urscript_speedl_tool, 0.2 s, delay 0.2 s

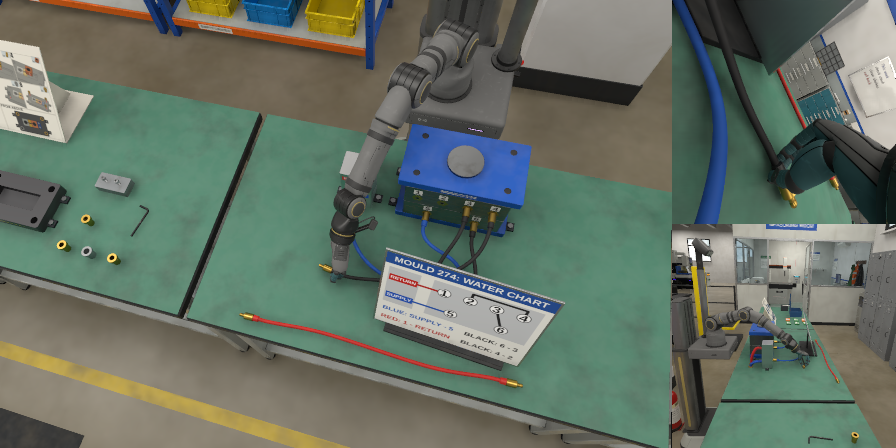R -82 1255 416, -25 97 -6, -10 -8 -99, 10, tips 10 25 104, 14 48 106, 4 47 105. Base. Camera 1268, -6 91 41, 100 7 0

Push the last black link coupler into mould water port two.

speedl(in_tool([0.040, -0.034, -0.098, 0.54, 0.18, 0.34]), a=5)
rq_move(254)
set_thumb([-0.007, -0.030, 0.021])
set_index([0.000, 0.015, 0.011])
set_middle([0.001, 0.005, 0.002])
set_base([0.000, 0.000, 0.00])
